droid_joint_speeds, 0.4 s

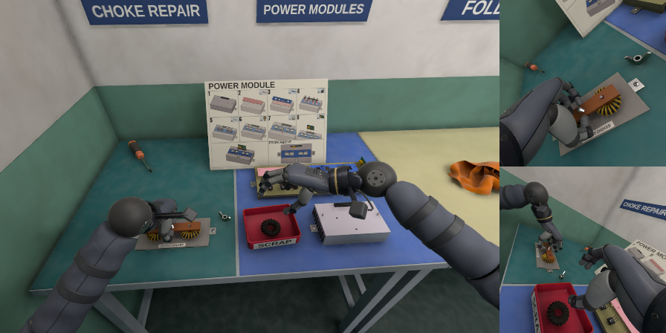R joints 46 40 -50 101 102 -46 -33, 517 -25 950, 1 55 -84, 34 79 52, 61, tips 16 9 124, 24 85 126, 7 84 126, -10 40 66, -21 39 59. L joints 12 30 -16 123 14 -92 34, 487 245 839, 0 0 -100, -99 -14 0, 10, tips 18 -29 106, 18 -64 108, 6 -45 63, -10 -43 56, -22 -42 51. Torso joints 666. Base. Camera 134 7 1386, 75 6 -65, 8 -100 0

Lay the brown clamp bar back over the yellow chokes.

[0.00, 0.00, 0.00, 0.00, 0.00, 0.00, 0.00, 0.37, 0.000, 0.000, 0.000, 0.000, 0.000, 0.000, 0.000, 0.000, 0.000, 0.000, 0.000, 0.000, 0.000, 0.000, 0.000, 0.05, 0.00, 0.01, 0.03, 0.03, -0.07, 0.00, 0.83, -0.001, 0.022, 0.006, -0.004, -0.029, 0.007, 0.000, 0.000, 0.000, 0.000, 0.000, 0.000, 0.000, 0.000, 0.000, 0.000, 0.000, 0.000, 0.000]
